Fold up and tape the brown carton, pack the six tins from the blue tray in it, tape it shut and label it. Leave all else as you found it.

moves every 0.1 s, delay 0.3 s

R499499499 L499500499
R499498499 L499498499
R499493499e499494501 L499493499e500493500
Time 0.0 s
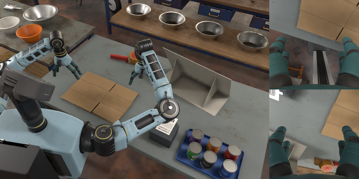C547 R508710457500600500401500516112t519434631i519566631m481566631r481434631e530686391 L405710473500600500599500484112t519566631i519434631m481434631r481566631e340684443

R499486499e499486501 L499486499e500486500
R499478499e499478501 L499478499e500478500
R499472499e499473501 L499472499e501474500
R499466499e498470503 L499466499e502470500
R499467499e498472503 L499468499e502472500
R499472499e498476503 L499472499e501475500
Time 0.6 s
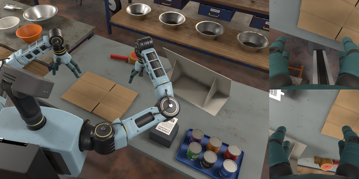C547 R508706457500600500401500516112t519434631i519566631m481566631r481434631e530682391 L405706473500600500599500484112t519566631i519434631m481434631r481566631e340680443

R499474499e499476502 L499475499e501476500
R499476499e499476501 L499476499e500477500
R499475499e499476501 L499476499e500476500
R498473499e499475502 L499473499e501475500
R498473499e499474502 L499473499e501474500
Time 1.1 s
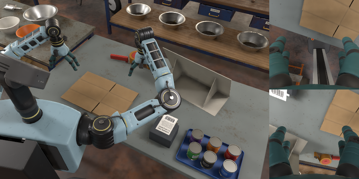C547 R508693457500600500401500516112t519434631i519566631m481566631r481434631e530671391 L405693473500600500599500484112t519566631i519434631m481434631r481566631e341668443

R498474499e499475501 L499474499e501475500
R499477499e500477501 L499478498e500478500
R499475499e499476501 L499476499e500476500
R499474499e499475501 L499474499e500475500
R499475498e500474500 L499475499e500474500
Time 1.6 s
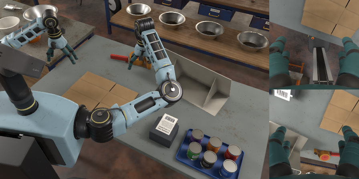C547 R508682457500600500401500516112t519434631i519566631m481566631r481434631e530660391 L405682473500600500599500484112t519566631i519434631m481434631r481566631e341657443

R499481498e500477499 L499480498e499478500
R499488499e500485500 L498488499
L498495499
R499498499
hold
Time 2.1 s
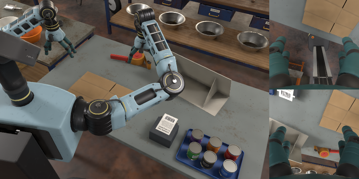C547 R508672457500600500401500516112t519434631i519566631m481566631r481434631e530649391 L405672473500600500599500484112t519566631i519434631m481434631r481566631e341646443

hold
hold
hold
L501500498499501499500
L505503496498502496500
L512506492495503492500e500503500
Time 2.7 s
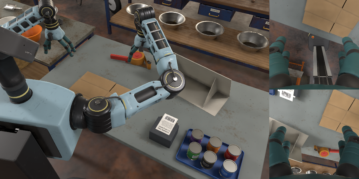C547 R508670457500600500401500516112t519434631i519566631m481566631r481434631e530647391 L405671473500600500599500484112t519566631i519434631m481434631r481566631e340645443

L519509487492504488500e496501499
L525509483488505483500e495500499
Re500498501 L532509478485506478500e494503499
L538507474482505473500
L543502472479502468500e491508499
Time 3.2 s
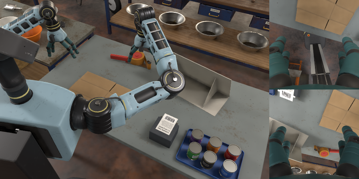C547 R508670457500600500401500516112t519434631i519566631m481566631r481434631e530648391 L410673470509599493597490480112t519566631i519434631m481434631r481566631e340645443

L547494474476497463500e488505498
L549484480473491460500e487504497
L548475490471484458500e486509496
L544469507468476457500e486510496
L536467530467466459500e486511496
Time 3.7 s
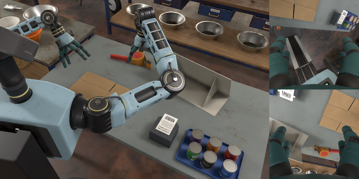C547 R508671457500600500401500516112t519434631i519566631m481566631r481434631e530647391 L429674459549581466582445487112t519566631i519434631m481434631r481566631e337647442

L524473557465456463500e485512495
L507483580463448470500e484511494
L490485586461447476500e482503493
L477472576459452481500e480488493
Re499501503 L470458559457459483500e480476491
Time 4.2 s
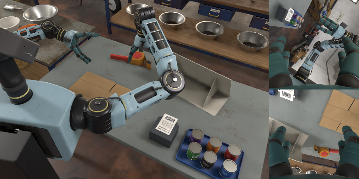C547 R508670457500600500401500516112t519434631i519566631m481566631r481434631e530648391 L447660469595521476530417546112t519566631i519434631m481434631r481566631e331651441

L465454545455465485500e480470490
L461462536453468487500
L455473529451469491500e479466484
L450484520451469495500e479464481
L443496516451468500500e480469480
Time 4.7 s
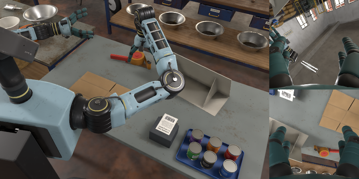C547 R508670457500600500401500516112t519434631i519566631m481566631r481434631e530648391 L437646499594499535467462587112t519566631i519434631m481434631r481566631e323645437

L433509525457466507500e488481487
L424520536463466514500e497496497
L420528538466470519500e504507505
L421534527465476520500e507512508
L426535509463482517500e507514508
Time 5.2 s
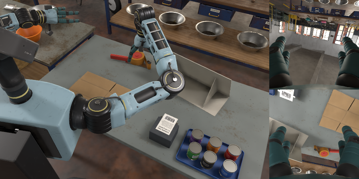C547 R508670457500600500401500516112t519434631i519566631m481566631r481434631e530648391 L412643511567532567426520565112t519566631i519434631m481434631r481566631e314632429

L434534492463488514500e507514508
L442530479463493511500e507514508
L450525471464498508500e507514507
L458520467466501505500e507512507
L465516466469504503500e506510505
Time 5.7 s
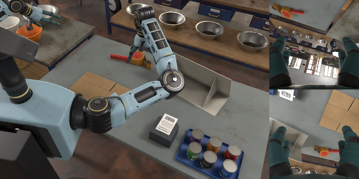C547 R508670457500600500401500516112t519434631i519566631m481566631r481434631e530648391 L380659518535578552407523528112t519566631i519434631m481434631r481566631e314637431

L471511468473505501500e506509505
L476508471477506500500e505508503
L482504476482505499500e505508503
L487502481486505499500
L491501487491503499500
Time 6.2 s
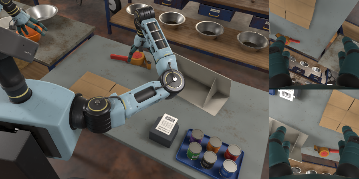C547 R508670457500600500401500516112t519434631i519566631m481566631r481434631e530648391 L363667503532594510406530519112t519566631i519434631m481434631r481566631e315642432

hold
L498500496
hold
hold
hold
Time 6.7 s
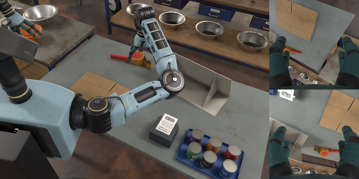C547 R508670457500600500401500516112t519434631i519566631m481566631r481434631e530648391 L359668497534594494408534519112t519566631i519434631m481434631r481566631e316644433

hold
hold
L500499498
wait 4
R496500500501498501500
R488501503502493504500e499497502 Le502500501
R476502507504487509500e498496502
R462502510506480515500e497498505
R447500512508474520500e496499507 Le502500501
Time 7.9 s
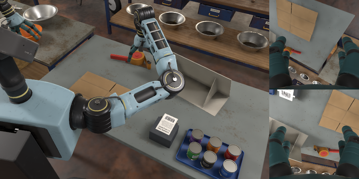C547 R507670457499600500401499515112t519434631i519566631m481566631r481434631e530648391 L359668497534594494408534519112t519566631i519434631m481434631r481566631e316644433

R433497512511468526500e495499508 Le502500501
R420492511514464531500e495498509 Le502499501
R410483508518462537500e494498509 Le502500501
R402473506522464542500e493498510 Le502501501
R399460504526467547500e492498510
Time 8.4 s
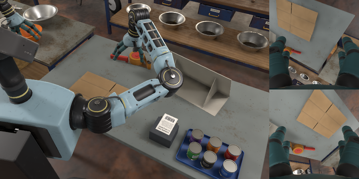C547 R486671462472596505406474479112t519434631i519566631m481566631r481434631e529647393 L359668497533594494408534519112t519566631i519434631m481434631r481566631e316644433

R401448504528474551500e491498512
R410438507529483553500e491498512 Le502500501
R423432515529495553500e491498511 L500499498
R440435527526508549500e490498512
R458446542521522543500e490498512 Le501498500
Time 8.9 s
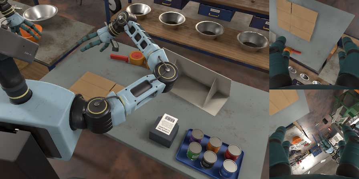C547 R447658465423564505452446431112t519434631i519566631m481566631r481434631e525645398 L359668497534594494408534519112t519566631i519434631m481434631r481566631e316644433

R475467555514533532500e488497513
R491497565506542518500e488497512
R504533567496547501500e487497512
R514564561489547483500e486496513
R522572549487542468500e484497515
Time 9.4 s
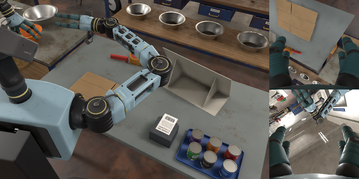C547 R420631481406494533474453416112t519434631i519566631m481566631r481434631e521643403 L359668496534594494408534519112t519566631i519434631m481434631r481566631e315644433

R527560537488533458500e481493516
R526545523488521452500e479491516
R520537507485508450500e477490516
R513535490481496451500e477493516
R510532477477487453500e477493515
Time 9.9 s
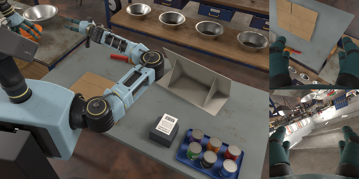C547 R428655507444525579418467453112t519434631i519566631m481566631r481434631e515641409 L359668496534594494408534519112t519566631i519434631m481434631r481566631e315644433

R514526471475481455500e476491514
R523518470475477457500e477493513
R530509470474475461500e479492510
R531503468474474466500e480495510
R528498466474473472500e481492508
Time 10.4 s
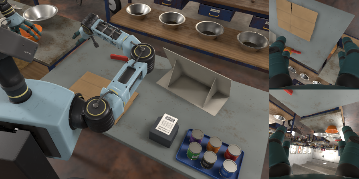C547 R435670501473575561418515445112t519434631i519566631m481566631r481434631e506637415 L359668496534594494408534519112t519566631i519434631m481434631r481566631e315644433

R523494465474473478500e482494507
R518491466476475484500e483495507
R514490469479478488500e485498507
R511491474482481492500e488499505
R508492480486485495500e490498504
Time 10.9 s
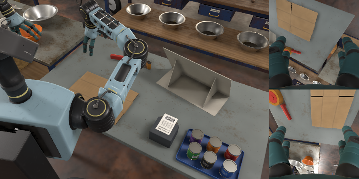C547 R447671487496597522455518412112t519434631i519566631m481566631r481434631e499634418 L359668496534594494408534519112t519566631i519434631m481434631r481566631e315644433

R506495486490490497500
hold
R502498496498498499500
R501499498
hold
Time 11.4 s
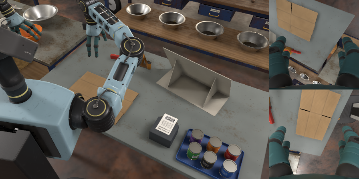C547 R451668478503600500479501402112t519434631i519566631m481566631r481434631e495633419 L359668496534594494408534519112t519566631i519434631m481434631r481566631e315644433

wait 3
R501499497
R502499497
R502499497
hold
hold
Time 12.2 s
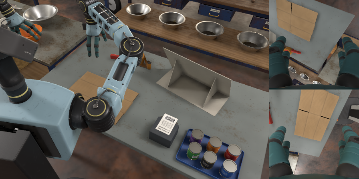C547 R451668478504600500480500402112t519434631i519566631m481566631r481434631e495633419 L359668496534594494408534519112t519566631i519434631m481434631r481566631e315644433

hold
B500501495
B499502481
B499504463
B498506447
B498507437
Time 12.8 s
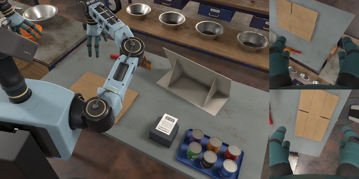C547 R453668477504600499479500402112t519434631i519566631m481566631r481434631e496633419 L360668497534594493408534520112t519566631i519434631m481434631r481566631e316644433

B498508434
B499507439
B499506449
B499504464
B499502482
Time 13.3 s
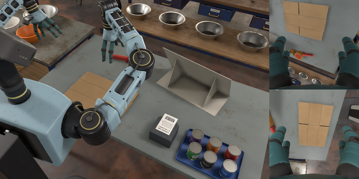C547 R474668465503600499460500409112t519434631i519566631m481566631r481434631e504633401 L387668504531594487414534538112t519566631i519434631m481434631r481566631e329644449

L499499498500500500500
hold
hold
hold
hold
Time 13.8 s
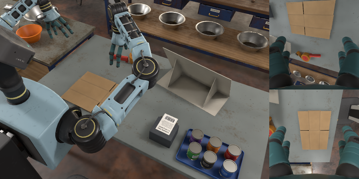C547 R483668459503600499452500412112t519434631i519566631m481566631r481434631e507633391 L399668505530594484418534545112t519566631i519434631m481434631r481566631e339644457

hold
R500521499t500505500i500495500m500495500r500505500 L500520498t500496500i500505500m500505500r500495500
R500543499t500512500i500488500m500488500r500512500 L499541499t500488500i500512500m500512500r500488500
R499561500t500512500i500488500m500488500r500512500 L499557500t500488500i500512500m500512500r500488500
R499564501t500511500i500489500m500489500r500511500 L499560500t500489500i500511500m500511500r500489500
R499564501t500511500i500489500m500489500r500511500e504527499 L499560500t500489500i500511500m500511500r500489500
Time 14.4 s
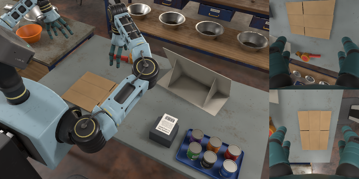C547 R482671459503600499452500412111t519437631i519564631m481564631r481436631e507634391 L399671505530594484418534545111t519564631i519436631m481436631r481564631e339644456

R499564500t500511500i500489500m500489500r500511500 L498560499500500500500t500489500i500511500m500511500r500489500
R499563499t500511500i500489500m500489500r500511500 L499560499t500489500i500511500m500511500r500489500
R499560499t500511500i500489500m500489500r500511500 L499557499t500489500i500511500m500511500r500489500
R500542499t500511500i500489500m500489500r500511500 L499540499t500489500i500511500m500511500r500489500
Rt500505500i500489500m500489500r500511500 Lt500490500i500511500m500511500r500489500
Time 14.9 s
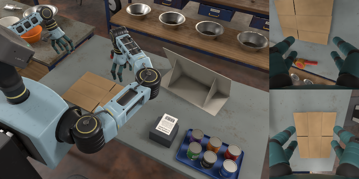C547 R482699460503600498452500412074t519456631i519546631m481546631r481454631e510646390 L398697506530594483418534545074t519545631i519454631m481454631r481546632e335654455

Rt500505500i500495500m500495500r500505500 L500504498t500495500i500505500m500505500r500495500
Rt500501500i500499500m500499500r500501500 Lt500497500i500505500m500505500r500495500
Rt500507499i500492499m500492499r500508499 Lt500496499i500505499m500505499r500495499
Rt500501499i500499499m500499499r500501499 Lt500492498i500511498m500511498r500489498
Rt500506499i500491498m500491498r500509498 Lt500500499i500501500m500501500r500499500
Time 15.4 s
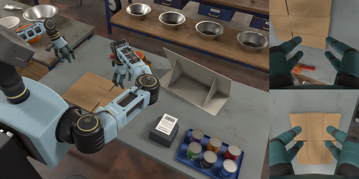C547 R482713461503600498452500412050t519467631i519533632m481533632r481467632e510654390 L398710506530594483418534545048t519531631i519467632m481467632r481533632e334660454

Rt500498500i500501500m500501500r500499500 L501499499t500503500i500499500m500499500
R501499499 Lt500504501
Lr500502500
L501499498
R500500499
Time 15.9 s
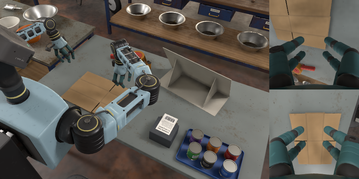C547 R482712461503600498452500412041t519471631i519528630m481528630r481472630e510654390 L398710506530594483418534545042t519529630i519471631m481471631r481529631e334660454

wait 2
R508520493 L501519498
R517540488 L502540498500501500500e507512500
R523556484500501500500e510522487 L502556498e510517500
R525559483 L503559498
R525560482500501500500 L503559498
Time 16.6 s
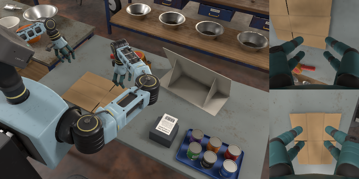C547 R482714461503600499452500412046t519469631i519530631m481530631r481470631e510654390 L398711506530594483418534545043t519530631i519470631m481470631r481530631e335660454

R523556483 L502556498501500500500
R516539487 L501539498
L500520498
R502505497
hold
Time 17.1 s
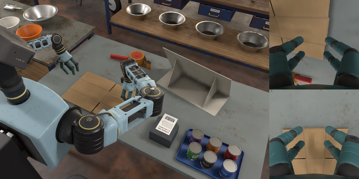C547 R492736455503600498451500413046t519469631i519531631m481531631r481469631e514664384 L400734505530594482418535546043t519530631i519470631m481470631r481530631e340669453

hold
R500499499
hold
R500509498 L501508498
R499526497500501500500 L501526498500501500500
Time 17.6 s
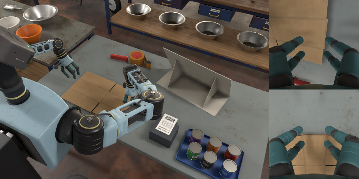C547 R494744453503600498451500413046t519469631i519531631m481531631r481469631e514667383 L400742505530594483418534546043t519530631i519470631m481470631r481530631e341671453

R498540497 L501539498
R498543498 L501543499
R498536499 L501536498
R498527499 L501527498
R498517499 L500517497
hold
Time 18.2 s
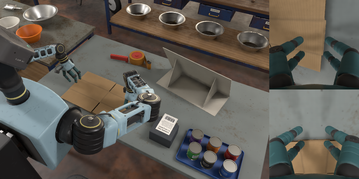C547 R494755452503600497450499413046t519469631i519531631m481531631r481469631e510672384 L400753505530594482419535547043t519530631i519470631m481470631r481530631e346676452

hold
R500504499
Rm500502500 Lt500502501r500502501
Rm500502501 Lt500503501r500503501
R499503500r500500501 L502501498
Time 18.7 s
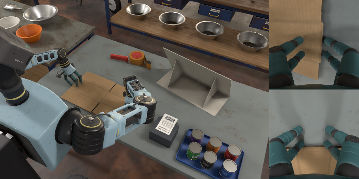C547 R493762452503600498450500413046t519469631i519531631m481530631r481469631e507675385 L400759505529594483418534547042t518528631i519470631m481470631r481528631e351678452

R497501501m500502501 L503497497t500504501r500504501
R496501502 L504495497r500504501
R496501501m500502501 L505496496t500503501r500503501
Rm500502501r500499501e497497504 L506497495t500501500r500501500
Rr500498501 L507498494t500499499r500499499
L507498494t500498499
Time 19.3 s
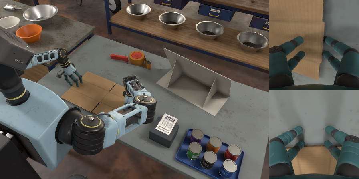C547 R493762453503600498450500413046t519469631i519531631m481531631r481470631e507676385 L401759505529594483418533547044t518531631i519470631m481470631r481531631e350678452

L507498495
L506497496t500497500i500504500m500504500r500494500
Rr500498500 L506494496t500492499i500510498m500510498r500487498e501495502
L506491496t500486498i500518496m500518496r500479496
L506489495t500482496i500520494m500520494r500474493
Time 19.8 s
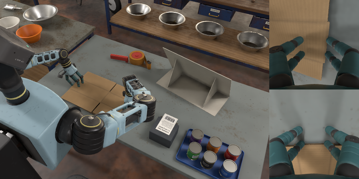C547 R493761453503600498450500413046t519469631i519531631m481531631r481470631e507674386 L403758503529594483418534547046t518533631i519470631m481470631r481534631e349678452

Rr500498500 L508488494t500487497i500510497m500510497r500481496
L509487494t500491498i500501500m500501500r500486497
Rr500497500 L511486494t500495500i500493503m500493503r500491499
L510486494t500497500i500491503m500491503r500494499
L509484494499501498500t500497500i500491503m500491503r500495500
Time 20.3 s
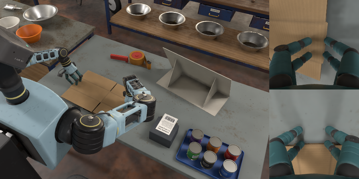C547 R494761453504600498451500413046t519469631i519531631m481531631r481469631e507674386 L403755503529594484418533546022t518527630i519489626m481489626r481528630e347676452

L507483495498501497500t500497500i500493502m500493502r500495500
Rr500498501 L506482496497500496500i500494501m500494501r500495500
L506483496497500496500t500496500
L506484495498500496500i500496500m500496500r500495499
Rm500501500 L507485495t500496499
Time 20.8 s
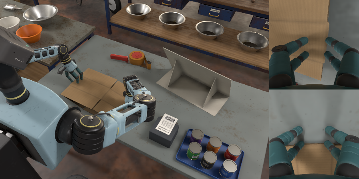C547 R494761452503600498450500413046t519469631i519531631m481531631r481469631e507674386 L405749502529594483418534547035t518531631i519479630m481479630r481532631e345674453

L508484495498500497500
R496501500501500501500 L510482494498500497500r500496500
L511481493498500497500r500494499
R497501500 L512481492498500497500t500494500i500503500m500503500r500491499
R498501499 L513482491498501496500t500492499i500505499m500505499r500490498
